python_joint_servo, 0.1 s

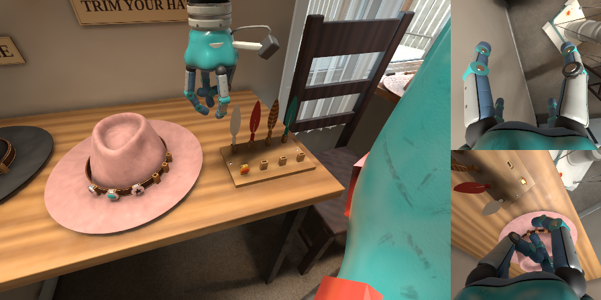R joints 48 69 -56 124 76 -87 -1, 359 -301 179, 0 -2 -100, 44 90 -2, 0, tips 0 23 85, 22 0 123, 0 18 123, -21 0 123. L joints 62 93 -36 113 -72 106 -50, 363 415 415, 0 0 -100, 0 -100 0, 126, tips 0 73 123, 73 0 123, 0 -73 123, -73 0 123. Torso joints 529. Base. Head -50 40. Camera 131 -64 352, 49 -58 -65, -76 -65 0
right.servo_j([0.837, 1.213, -0.983, 2.167, 1.329, -1.524, -0.018])
right.gripper.move(0.000)
right.move_thumb(0.000, 0.023, 0.085)
right.move_index(0.022, 0.000, 0.123)
right.move_middle(0.000, 0.018, 0.123)
right.move_ring(-0.021, 0.000, 0.123)
left.servo_j([1.075, 1.617, -0.629, 1.967, -1.252, 1.851, -0.868])
left.gripper.move(0.126)
left.move_thumb(0.000, 0.073, 0.123)
left.move_index(0.073, 0.000, 0.123)
left.move_middle(0.000, -0.073, 0.123)
left.move_ring(-0.073, 0.000, 0.123)
torso.move(0.529)
base.move(0.000, 0.000, 0.000)
head.move(-0.864, 0.703)

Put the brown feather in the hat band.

right.servo_j([0.730, 1.402, -0.921, 2.178, 1.401, -1.421, -0.076])
right.move_thumb(0.000, 0.023, 0.084)
right.move_middle(0.000, 0.017, 0.123)
right.move_ring(-0.022, 0.000, 0.123)
left.servo_j([1.074, 1.617, -0.629, 1.966, -1.253, 1.851, -0.870])
head.move(-0.863, 0.703)
